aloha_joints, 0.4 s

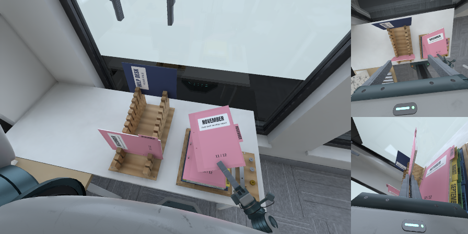R joints -34 19 -6 109 135 -36 123, 372 -142 152, 74 67 7, 29 -22 -93, 4. L joints 132 35 -104 98 125 -97 61, 538 182 657, 0 0 -100, 0 -100 0, 128. Torso joints 872. Base. Head 12 54. Camera 125 14 819, 57 12 -81, 20 -98 0
[2.298, 0.612, -1.809, 1.713, 2.178, -1.687, 1.066, 1.00, -0.586, 0.330, -0.113, 1.906, 2.361, -0.626, 2.141, 0.03, 0.872, 0.000, 0.000, 0.000, 0.202, 0.951]

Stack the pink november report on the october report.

[2.298, 0.612, -1.810, 1.712, 2.177, -1.687, 1.065, 1.00, -0.705, 0.098, -0.121, 1.871, 2.430, -0.566, 2.113, 0.00, 0.872, 0.000, 0.000, 0.000, 0.202, 0.951]
